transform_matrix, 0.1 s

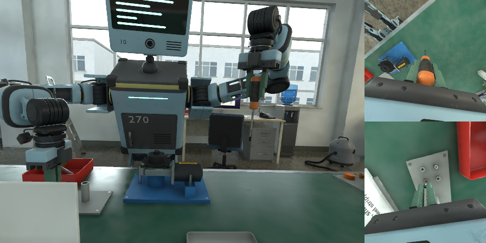R 511 -207 53, 1 1 -100, -100 2 -1, 8. L 430 361 329, -1 -1 -100, 72 69 -1, 29. Base. Camera 995 108 318, -99 5 -15, 5 100 4
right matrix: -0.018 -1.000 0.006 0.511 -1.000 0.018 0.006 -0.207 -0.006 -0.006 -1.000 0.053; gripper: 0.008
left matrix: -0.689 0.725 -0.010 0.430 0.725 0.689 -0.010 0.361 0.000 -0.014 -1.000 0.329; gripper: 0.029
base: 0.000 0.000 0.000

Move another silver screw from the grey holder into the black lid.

right matrix: -0.018 -1.000 0.003 0.508 -1.000 0.018 0.004 -0.195 -0.004 -0.003 -1.000 0.106; gripper: 0.000
left matrix: -0.689 0.725 -0.010 0.430 0.725 0.689 -0.010 0.362 -0.001 -0.014 -1.000 0.329; gripper: 0.000
